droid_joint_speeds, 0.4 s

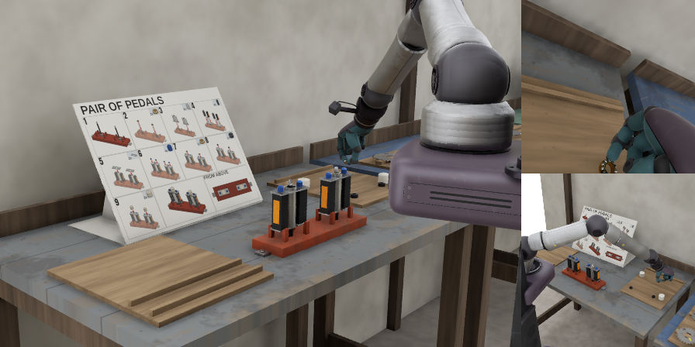R joints 70 71 16 58 -5 16 -17, 435 -609 849, 1 0 -100, 68 -73 1, 6, tips 18 32 106, 18 61 108, 7 44 65, -10 41 58, -22 41 53. Torso joints 736. Base. Camera -82 1117 1261, 40 -89 -24, -91 -41 1

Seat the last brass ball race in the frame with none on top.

[0.02, -0.51, 0.08, 0.91, -0.02, -0.34, -0.04, 1.00, -0.003, 0.002, 0.000, 0.000, 0.000, 0.000, 0.000, 0.001, -0.007, 0.001, 0.002, -0.003, -0.001, 0.003, -0.006, 0.000, 0.000, 0.000, 0.000]
